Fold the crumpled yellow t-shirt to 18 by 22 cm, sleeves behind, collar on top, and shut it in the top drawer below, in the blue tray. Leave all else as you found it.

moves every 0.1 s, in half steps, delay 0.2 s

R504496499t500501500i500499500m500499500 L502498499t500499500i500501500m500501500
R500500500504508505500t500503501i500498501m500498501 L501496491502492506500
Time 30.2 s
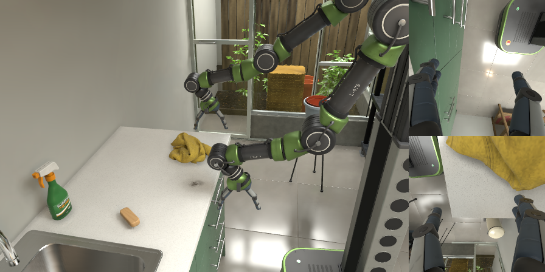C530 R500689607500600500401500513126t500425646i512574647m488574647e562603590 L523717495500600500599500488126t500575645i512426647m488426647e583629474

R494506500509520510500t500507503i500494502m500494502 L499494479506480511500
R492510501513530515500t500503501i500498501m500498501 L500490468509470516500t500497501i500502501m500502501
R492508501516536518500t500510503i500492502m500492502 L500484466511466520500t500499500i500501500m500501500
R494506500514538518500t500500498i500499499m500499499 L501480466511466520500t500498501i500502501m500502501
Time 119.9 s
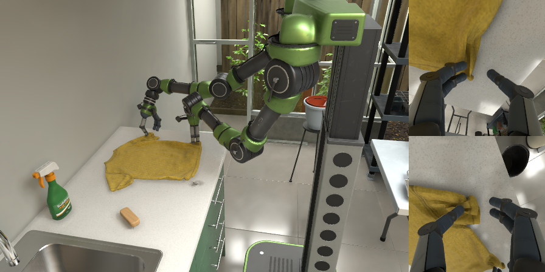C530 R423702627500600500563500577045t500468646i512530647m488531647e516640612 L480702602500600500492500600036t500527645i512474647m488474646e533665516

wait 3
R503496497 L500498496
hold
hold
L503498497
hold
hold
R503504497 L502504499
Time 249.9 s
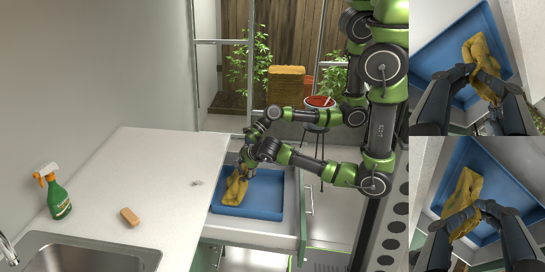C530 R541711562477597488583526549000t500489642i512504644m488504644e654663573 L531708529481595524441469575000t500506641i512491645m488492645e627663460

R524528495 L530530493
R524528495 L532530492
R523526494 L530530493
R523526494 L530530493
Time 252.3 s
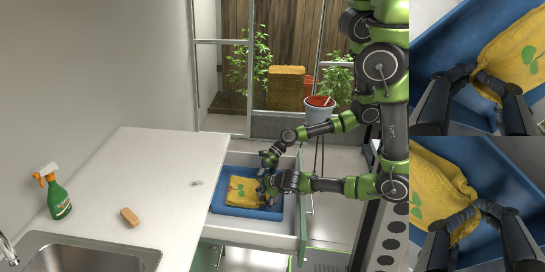C530 R559740558477597488583526549000t500489642i512504644m488504644e667660574 L552740524481595524441469575000t500506641i512491645m488492645e638660451

hold
R500500500
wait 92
R500504500501500497500 L501506497498500496500
R500508500 L501510497497500497500
R500510500501500497500 L501512497
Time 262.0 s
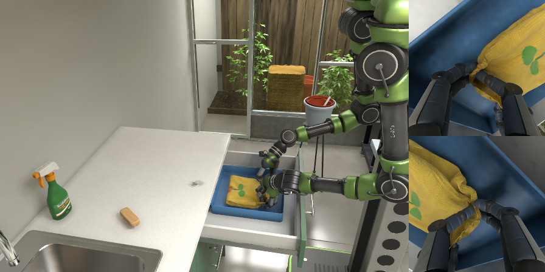C530 R559740558477597488583526549000t500489642i512504644m488504644e667660574 L552740524480595524441469575000t500506641i512491645m488492645e638660451

R501510502501500497500 L501514497i500520490
R506506504t500516492i500488494m500488494 L507512490496500495500t500486493i500514494m500514493
R510504507503500497500t500503500i500502500m500502500 L512510483492500493500t500501501i500502499m500501499
R511504506504500494500t500494503i500512502m500511502 L514508483491500491500t500511504i500493501m500492501
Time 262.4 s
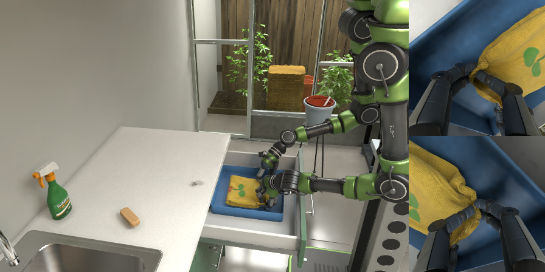C530 R559741558479597488584525549000t500489642i512504644m488504644e666661574 L552741524481595523441470575000t500506641i512491645m488492645e638660451

R509502505506502493500t500492504i500514503m500513502 L511508486490502492500t500512504i500492501m500491501
R506502504505502491500t500489503i500516502m500514501 L508506490490502492500t500514504i500489501m500488501
R506502504505502491500t500490503i500508501 L506504493490502492500t500512503i500490501m500491501
R506504504505502491500t500489502i500507501m500511501 L505506496491502491500t500513502i500489501m500489501
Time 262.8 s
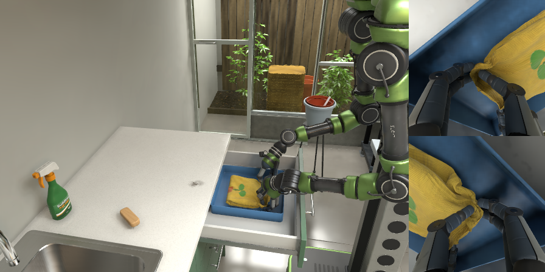C530 R560741559481598490584522549010t500485644i512512646m488513646e666661574 L554741521484597520440475576009t500513643i512487646m488487646e638660451

R506504504503502492500t500490501i500507501m500511501 L503506497492502493500t500512501i500488501m500489501
R505504502504502494500t500491501i500508501m500510501 L504506494490502493500t500510501i500489501m500489501
R505504502506502493500t500492500i500509501m500511501 L506506493490502493500t500509500i500487501m500488501
R507504501505504491500i500509501m500510501 L506506493490502492500m500489501
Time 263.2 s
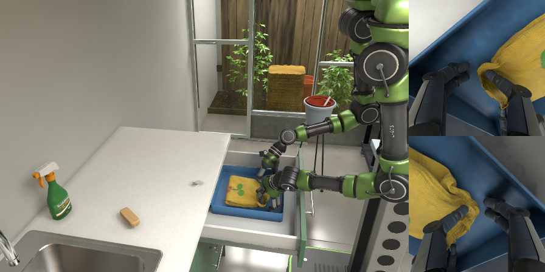C530 R561741560485599492586517549030t500474646i512520646m488522646e666661574 L554741521489598515440481578031t500526646i512479646m488479646e637660452

R508504503505504491500i500508500 L506506493491502491500t500503500
Rt500499500 L504506494493502494500i500494501m500493501
Rt500501500m500503501 Lt500498501i500496502m500496502
Rt500502499 Lt500496500i500498501
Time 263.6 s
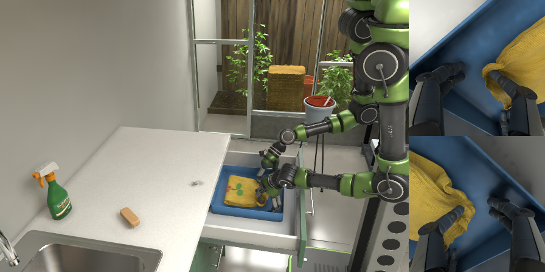C530 R562741560489599495587512547044t500468646i512528647m488530646e665661575 L555741520493599510441488580047t500534646i512470646m488471646e636660452

Rt500504499i500498500m500500501 Lt500495500i500500501m500500501
Rt500504499i500495500m500499501 Lt500494500i500501501m500501501
Rt500504500m500499501 Lt500494500i500502501m500501501
Rt500504500m500498501 Lt500494500i500503501m500502501
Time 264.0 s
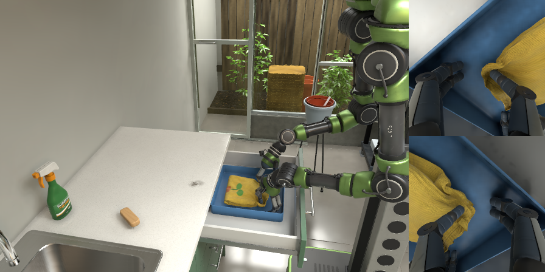C530 R562741560490599496588511547045t500469645i512530646m488531647e665661575 L555741519493599509441489580047t500532646i512468647m488469647e636660453

Rt500504500m500497500 Lt500495499i500504500m500503500
Rt500504500m500497500 L502508499t500495499i500505500m500504500
Rm500497500
Rm500497500 Li500504500m500504500
Rm500497500 Lm500503499
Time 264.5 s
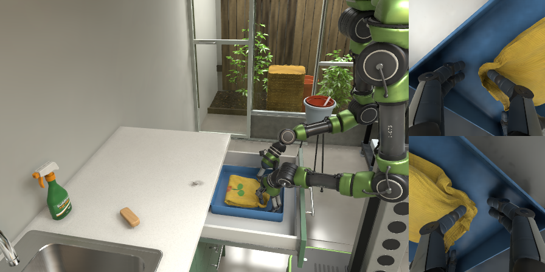C530 R563741560490599496588510547038t500473645i512526646m488529647e665661575 L555741519493599509441489580039t500528646i512472647m488471647e636661453

Li500502499m500503499
Rm500498500 Li500500499
L503506497m500499500
R502494499 L503496497m500499500
R502484499m500501500 L502486499i500499500
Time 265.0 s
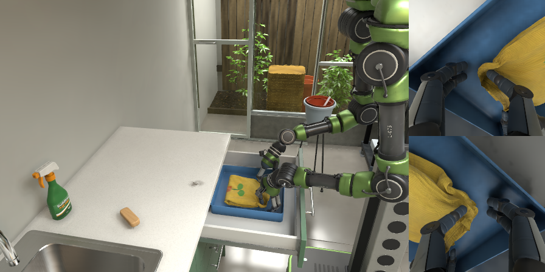C530 R562741560490599496587511547035t500473645i512526646m488525647e665661575 L555741520493599509441489580034t500526645i512475647m488475646e636661453

R499474498t500501500 L500476500
R497468499 L497468503t500499500
R497466497t500499500 L497466503t500501500
R497466499 L497466503t500502500
